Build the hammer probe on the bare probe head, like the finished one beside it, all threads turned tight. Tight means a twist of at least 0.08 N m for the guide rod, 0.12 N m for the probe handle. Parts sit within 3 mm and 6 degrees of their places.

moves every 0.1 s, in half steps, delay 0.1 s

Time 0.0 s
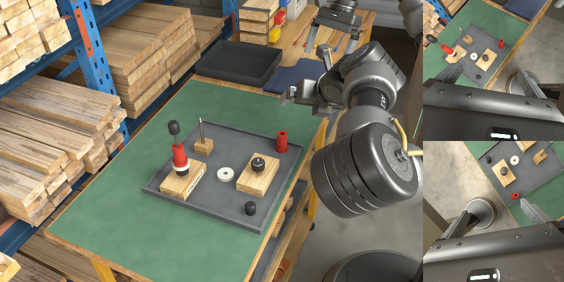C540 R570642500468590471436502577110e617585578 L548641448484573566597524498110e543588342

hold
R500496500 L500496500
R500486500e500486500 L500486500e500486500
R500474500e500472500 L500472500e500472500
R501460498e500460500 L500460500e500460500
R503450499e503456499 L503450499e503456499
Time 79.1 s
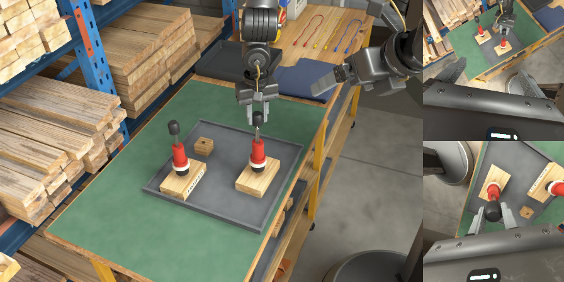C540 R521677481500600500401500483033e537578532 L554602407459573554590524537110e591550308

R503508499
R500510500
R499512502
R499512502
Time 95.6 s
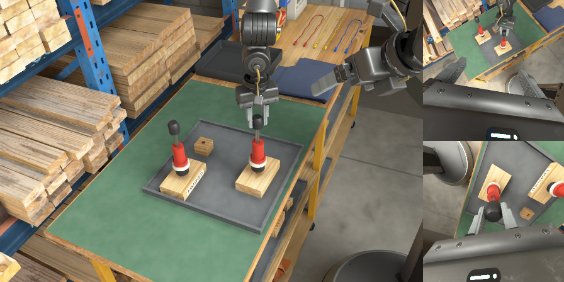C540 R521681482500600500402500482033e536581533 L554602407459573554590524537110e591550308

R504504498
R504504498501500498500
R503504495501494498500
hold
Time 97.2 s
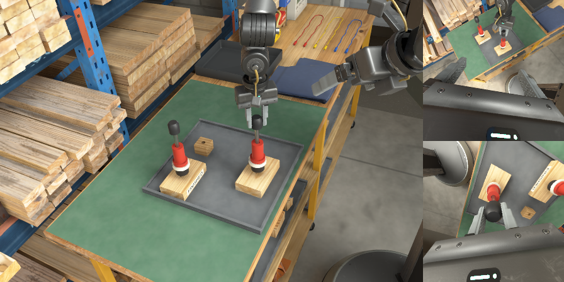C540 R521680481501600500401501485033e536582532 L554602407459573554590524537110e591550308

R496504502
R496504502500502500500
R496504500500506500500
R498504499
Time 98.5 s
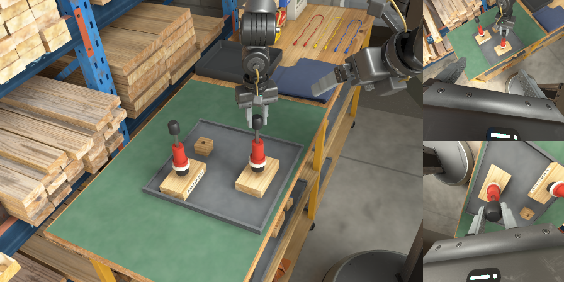C540 R521681482500600500402500481033e536582534 L554602407459573554590524537110e591550308

R503504507500506500500
R506504506501508498500
R507504504503502499500
R507504507501494498500
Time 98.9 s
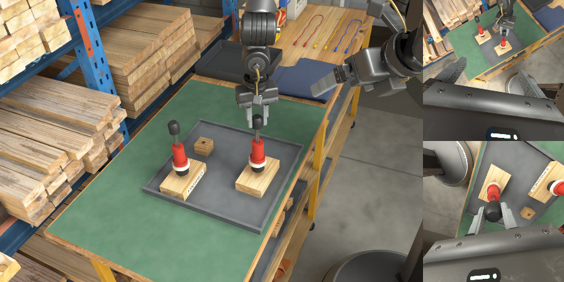C540 R521681482500600500401500484033e536582534 L554602407459573554590524537110e591550308

R510504506501492498500
R510506506501498498500
R510506504501504498500
R508506503501508498500
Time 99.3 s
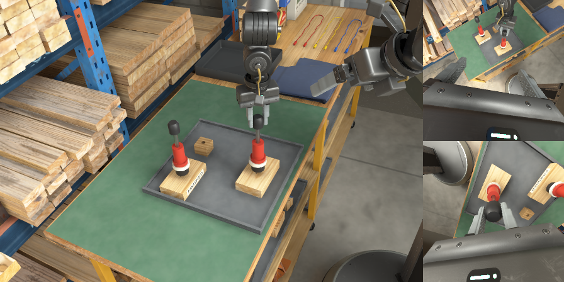C540 R522680482499600499402499482033e536582534 L553602407459573554590524537110e591550308

R508504503501504498500
R505504503501496498500
R504506505501492498500
hold
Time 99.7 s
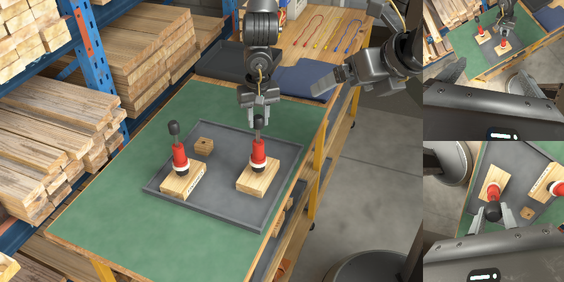C540 R522680481499600500402499482033e536582534 L553602407459573554590524537110e591550308

R504504505
R504504505501500498500
hold
hold
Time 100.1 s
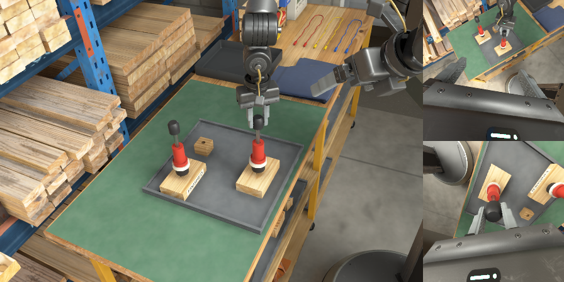C540 R522680481499600500402499481033e536582533 L554602407459573554590524537110e591550308

R505504503501502498500
R505504503501504498500
hold
hold
R504504505501544498500
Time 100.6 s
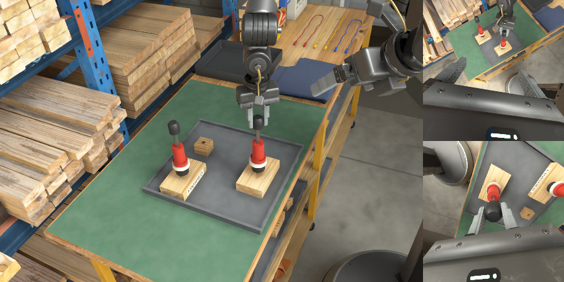C540 R522680481500600500402499483033e536582533 L554602407459573554590524537110e591550308

R504504505501586498500
R504504505501610498500
R505504503501612498500e498514503
R505504503501614498500
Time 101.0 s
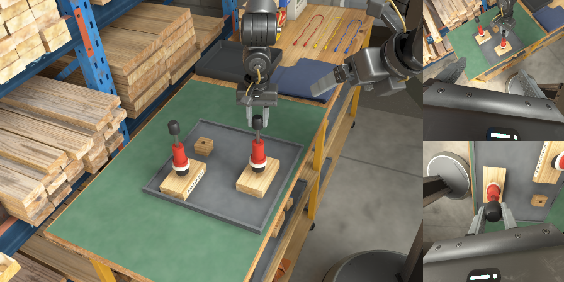C540 R522681481500600500404500528033e536584534 L553602407459573554590524537110e591550308

R505504503503614499500
R507504504501612498500
R507504504501612498500e500512504
R504504505502612497500e499504494
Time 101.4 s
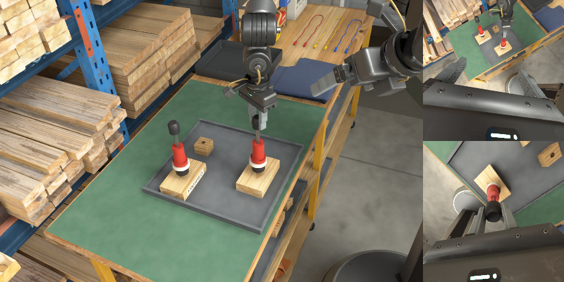C540 R522681481499600500452500588033e535587535 L554602407459573554590524537110e591550308

R504504505502612497500e499488490
R507504504501612498500
R507504504501612498500
R507504504502614497500
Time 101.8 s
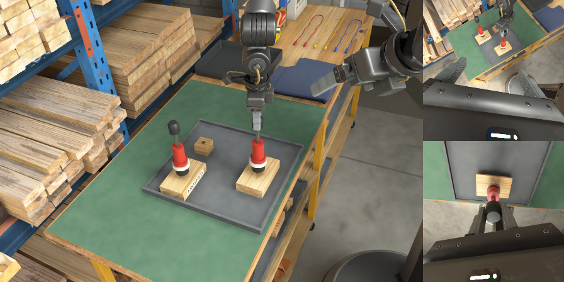C540 R522681481500600500527500596033e536586535 L554602407459573554590524537110e591550308

R505504503502614497500e498500496
R507504504502612497500e499490494
R508504503502612497500e499494497
R508504503502612497500e499508502
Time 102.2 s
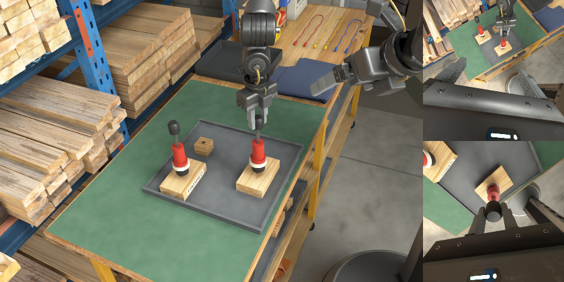C540 R522681482500600500587500550033e536586535 L553602407459573554590524537110e591550308

R506504501502614497500e499514506
R505504503499612497500e500502500
R505504503499612497500e501492498
R506504501499612497500
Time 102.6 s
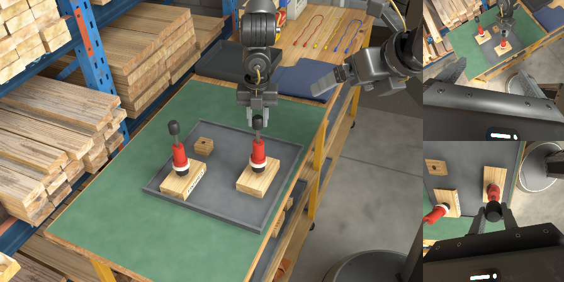C540 R522681482500600500597500474033e536587535 L553602407459573554590524537110e591550308

R506504501499612497500
R506504501499612497500e500514507
R506504501499606497500
R506504501499570497500
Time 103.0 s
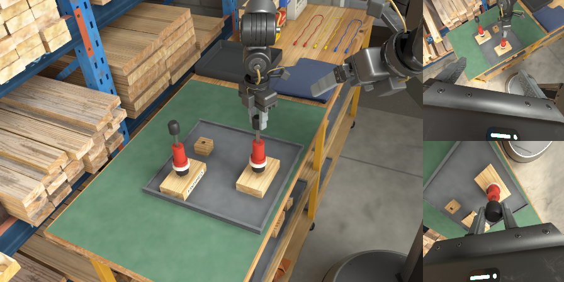C540 R522681481500600500552500414033e536588536 L554602407459573554590524537110e591550308

hold
R503504502499506497500
hold
hold
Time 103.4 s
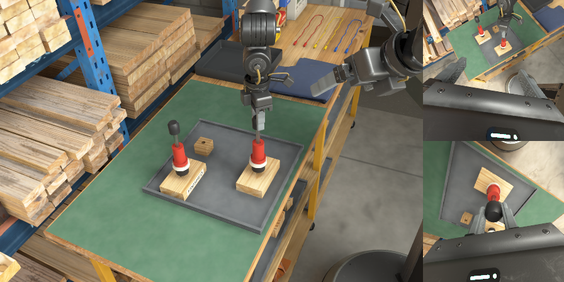C540 R522681481500600500523500403033e536589536 L554602407459573554590524537110e591550308

R500500500500500500500
hold
hold
R502500501
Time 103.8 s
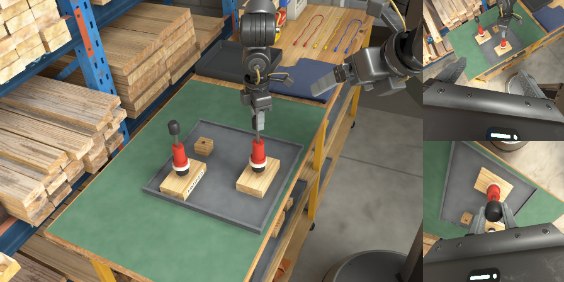C540 R522681481500600500523500403033e535589536 L554602407459573554590524537110e591550308

hold
R502500501500500500510
hold
hold
hold
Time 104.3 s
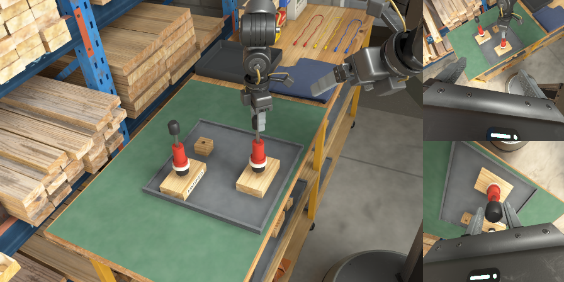C540 R522681482500600500523500403043e536589536 L554602407459573554590524537110e591550308

R500500500499480497500
R503502499499438497500
R504504500498404499500
R504502500500388500500e500484493
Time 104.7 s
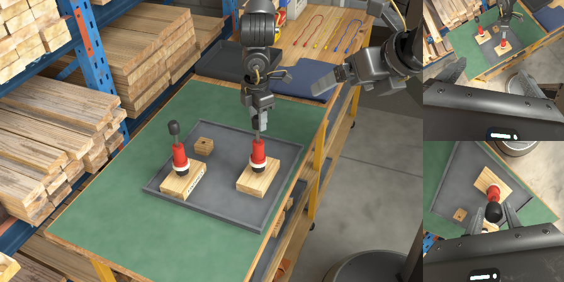C540 R522681482501600500548499413043e536589536 L554602407459573554590524537110e591550308

R501500503500386500500
R500500500500386500500
R500500500500386500500
R500500500498384499500e500484493
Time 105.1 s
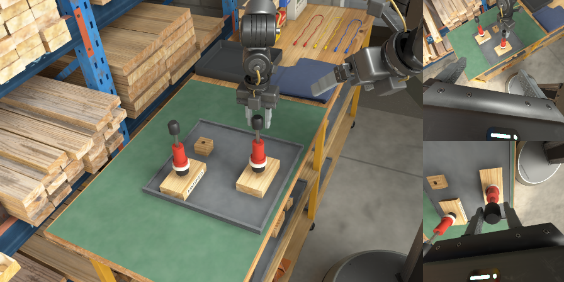C540 R523681482501600500596499473043e536586535 L554602407459573554590524537110e591550308

R500500500498386499500
R500500500500386500500
R500500500500388500500e500486493
R500498500498386499500
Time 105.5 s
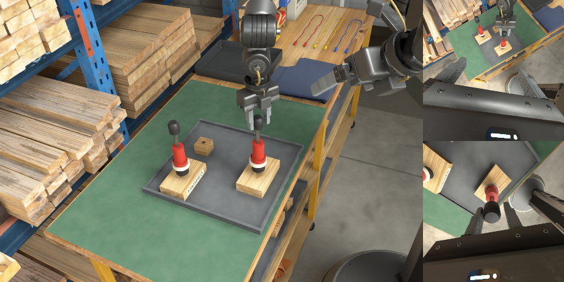C540 R523681482501600501586498551043e535584533 L554602407459573554590524537110e591550308

R500498500498386499500e501482494
R500500500497386501500
R500500500499386502500
R500500500500386500500e501484491
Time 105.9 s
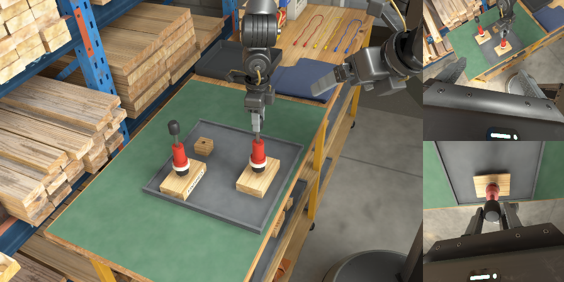C540 R522681482501600501524499597043e536580532 L554602407459573554590524537110e591550308

R500498500500384500500
R500498500498386499500
R500500500498384499500
R500500500500384500500e500500500
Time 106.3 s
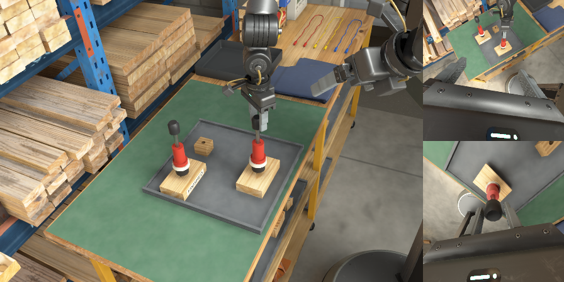C540 R522681482501600501447500585043e536578531 L554602407459573554590524537110e591550308

R500500500500386500500
R502500501498386499500
R500500500498384499500
R500500500498384499500e500506507
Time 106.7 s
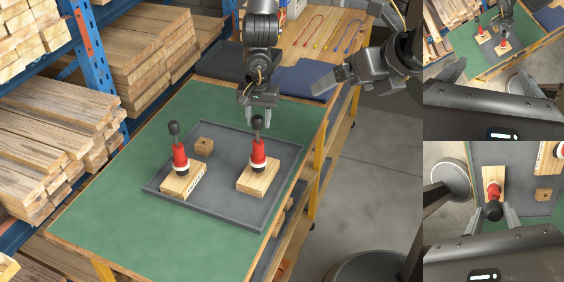C540 R522681482501600500402500521043e536577530 L554602407459573554590524537110e591550308

R500498500499386502500
R500500500499386502500
R500500500500406500500
R502500501501448498500
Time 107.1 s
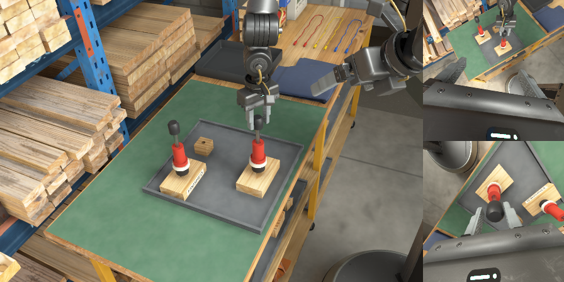C540 R522681482500600500417500445043e536577531 L554602407459573554590524537110e591550308

hold
R501500498500498500500
R500500500500500500476
hold
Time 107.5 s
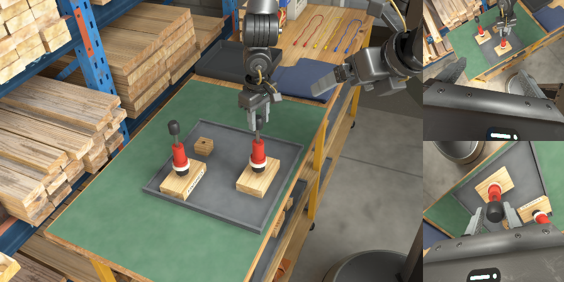C540 R522681482500600500425500434043e536576530 L554602407459573554590524537110e591550308

hold
R502500501
R503500502500520500500
R503500502500562500500
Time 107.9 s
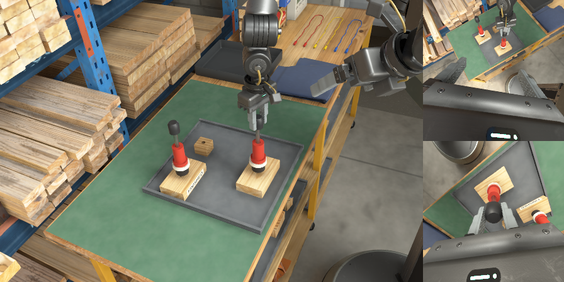C540 R522681481500600500425500434033e536576530 L553602407459573554590524537110e591550308

R502500504500598500500
R502500504500614500500e500510507
R503500502500616500500
R503500502502616501500
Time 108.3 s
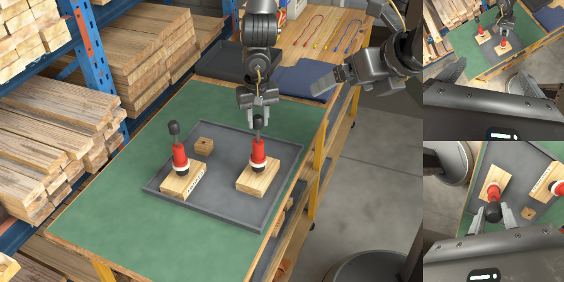C540 R522681481500600500400500494033e536579531 L553602407459573554590524537110e591550308

R505500503502616501500
R505500503500618500500
R505500503501618498500e499514506
R505500503501618498500
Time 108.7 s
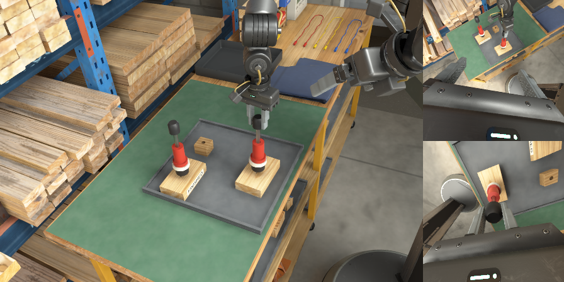C540 R522681481499600500426500567033e536582533 L553602407459573554590524537110e591550308

R505500503501616498500
R505500503501614498500e499512502
R505502503502616497500
R506502501502618497500
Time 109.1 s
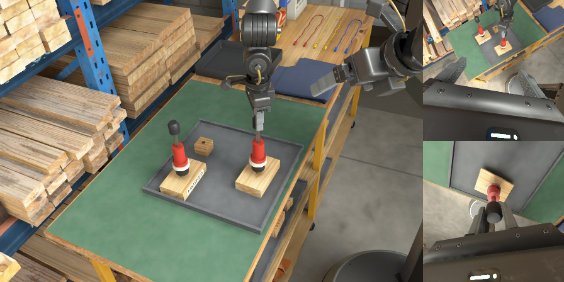C540 R522681482499600500496500600033e536584534 L553602407459573554590524537110e591550308

R506502501502618497500
R504502500501616498500e499510502
R503502502502616497500
R504502500502616497500e498496492
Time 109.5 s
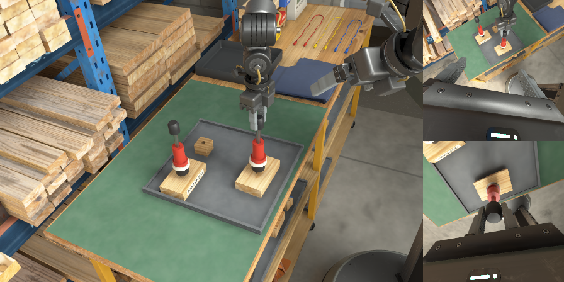C540 R522681482500600500569500572033e536587535 L554602407459573554590524537110e591550308

R504502500502618497500e499492494
R501500498503616499500
R501500498503616499500
R499500497501618498500e499510502
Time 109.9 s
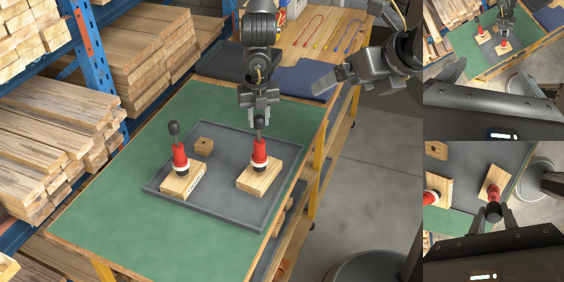C540 R522681482501600500600499501033e536587536 L554602407459573554590524537110e591550308

R499500497501618498500e499490497
R501502498501616498500e499488490
R499502497501616498500
R498502499501618498500
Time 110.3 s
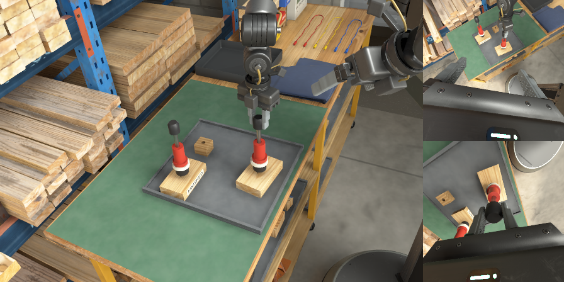C540 R523681482501600500570500429033e536586535 L554602407459573554590524537110e591550308

R496500500501596498500
R497502501500554500500
hold
R498502499500504500500
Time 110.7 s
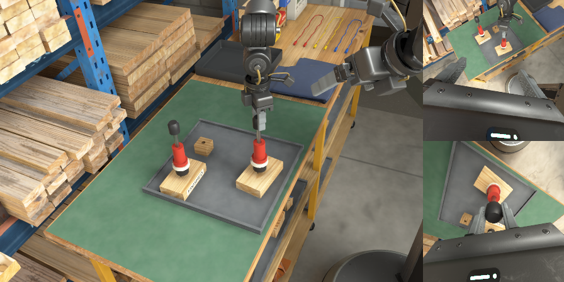C540 R523681482501600500524499403033e536589536 L554602407459573554590524537110e591550308

hold
R496500500500502500517
hold
hold
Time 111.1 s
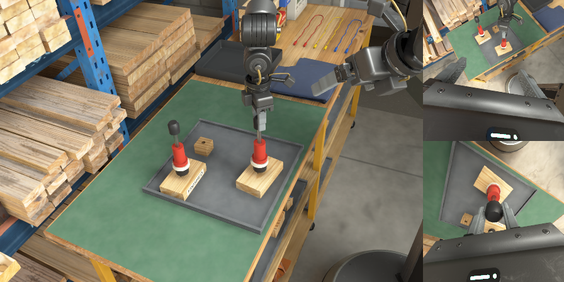C540 R523681482500600499523499403043e536589536 L554602407459573554590524537110e591550308

hold
hold
hold
hold
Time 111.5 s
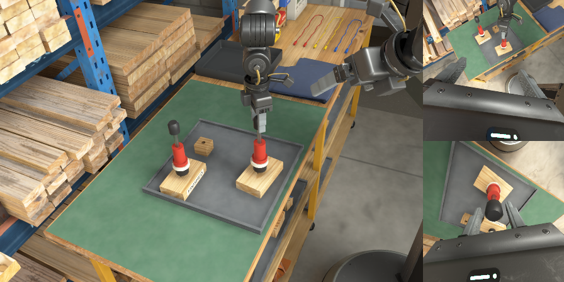C540 R522681482501600500523499403050e536589536 L554602407459573554590524537110e591550308

R502500501500454500500e500490493
R502500501500410500500
R502500501500386500500
R501500498500386500500e499486490
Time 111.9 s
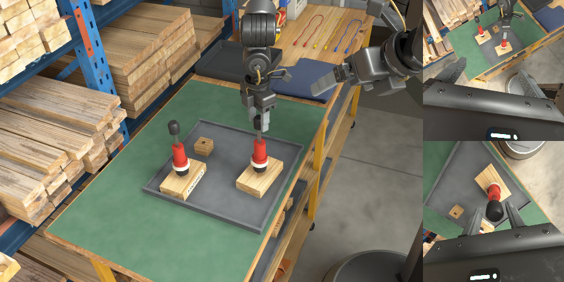C540 R522681482501600500558499418050e536588536 L554602407459573554590524537110e591550308

R501500498500384500500
R503498499500384500500
R502500501500386500500e500484496
R502500501500386500500
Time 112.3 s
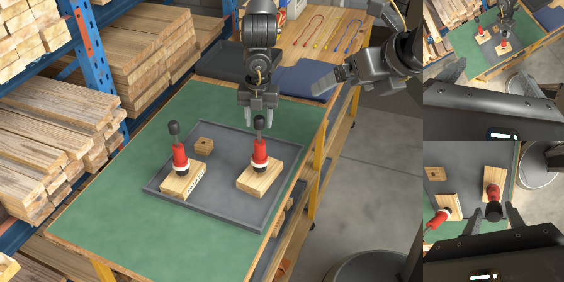C540 R523681482501600500599499485050e536585534 L554602407459573554590524537110e591550308

R500500500500386500500
R501498498498386499500e501486494
R500498500498386499500
R502500501499384502500
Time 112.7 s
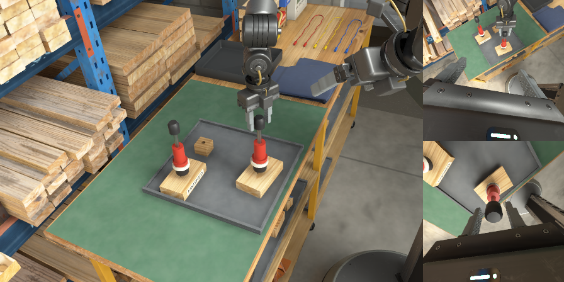C540 R523681481501600500580499560050e536582533 L554602407459573554590524537110e591550308

R502500501499384502500e501484494
R503500499500386500500
R500498500500386500500
R500500500500386500500e501486494
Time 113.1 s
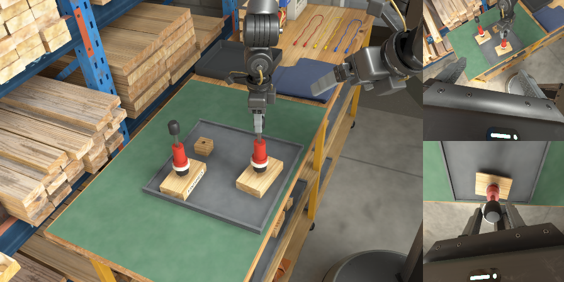C540 R523681482500600500512500599050e536579532 L554602407459573554590524537110e591550308

R500498500498386499500
R500500500498386499500
R500500500500386500500e500504504
R500500500500384500500
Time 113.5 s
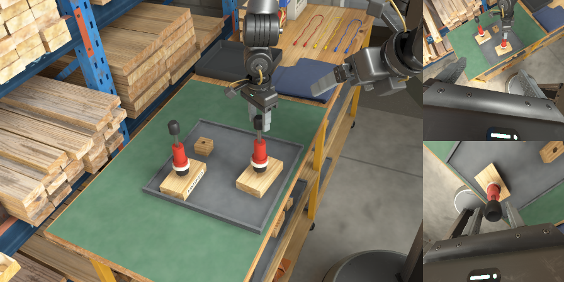C540 R523681482501600500437500578050e536577531 L554602407459573554590524537110e591550308

R500500500500384500500
R500498500500386500500e500498500
R500498500500386500500
R500500500498386499500
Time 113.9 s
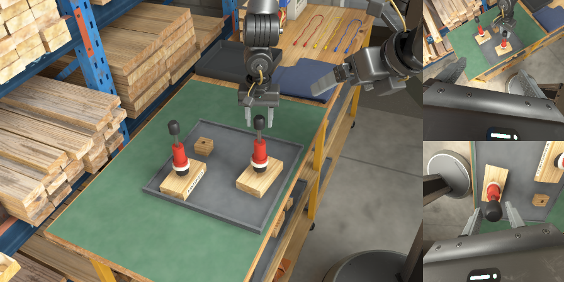C540 R523681482500600500400500509050e536577530 L554602407459573554590524537110e591550308

R500500500498386499500
R500500500500392500500
R500500500500430500500
R500500500500472500500
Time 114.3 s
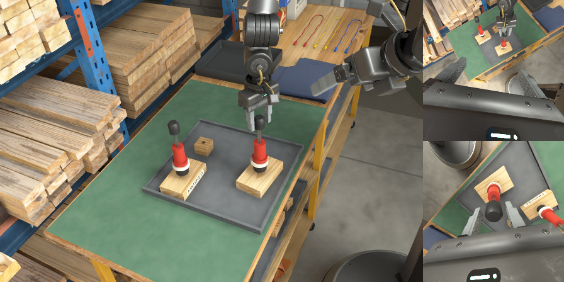C540 R523681481500600500422501438050e536576530 L554602407459573554590524537110e591550308

hold
hold
R502500501500500500469
hold
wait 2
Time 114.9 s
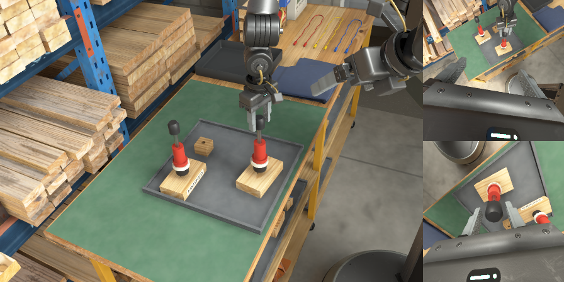C540 R523681482501600500425501434044e536575529 L554602407459573554590524537110e591550308

hold
hold
R502500501500508500500
R500500500500544500500
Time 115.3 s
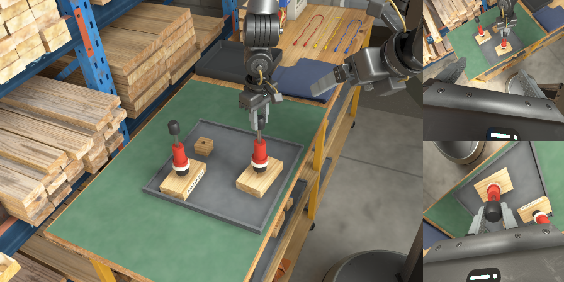C540 R523681481501600500425501434033e536575529 L554602407459573554590524537110e591550308

R500500500500584500500
R500500500499608502500
R502500501499614502500
R502500501500614500500e500510507
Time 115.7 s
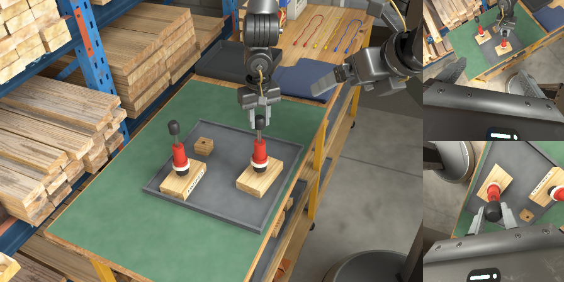C540 R523681481500600500401500486033e536578531 L554602407459573554590524537110e591550308

R502500501500612500500
R502500501502614501500
R502500501502612501500
R502500501500612500500
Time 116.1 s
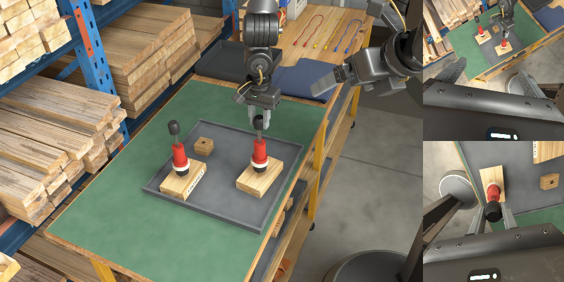C540 R523681481500600500420500561033e536581533 L554602407459573554590524537110e591550308

R502500501500614500500e499510502
R502500501501614498500
R502500501501612498500
R502500501501612498500
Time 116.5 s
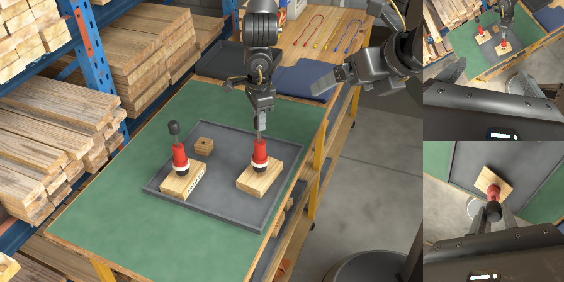C540 R523681481500600499487501599033e536583534 L554602407459573554590524537110e591550308

R502500501501614498500e499510502
R502500501501614498500
R502500501501614498500
R502500501501614498500
